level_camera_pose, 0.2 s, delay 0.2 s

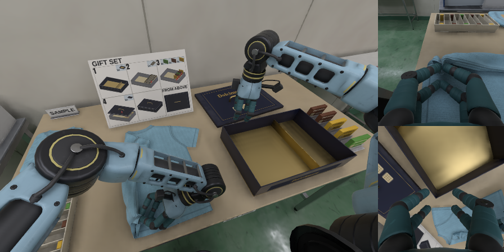R 186 374 425, 0 100 0, -22 0 -98, 41, tips 19 -29 131, 19 29 131, -19 29 131, -19 -28 131. L -123 521 130, -81 53 -25, -29 0 96, 0, tips 18 9 129, 19 -6 128, -19 -5 128, -19 4 127. Base. Head -17 46. Camera 554, 0 72 69, 100 0 0
R546594356500600500478500402041t500500500i500500500m500500500r500500500 L469630282419553475471500596000t500500500i500500500m500500500r500500500 B500500500 E500500

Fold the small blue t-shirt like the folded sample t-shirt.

L473631284426563477471500596000t500476485i500534473m500533475r500468475
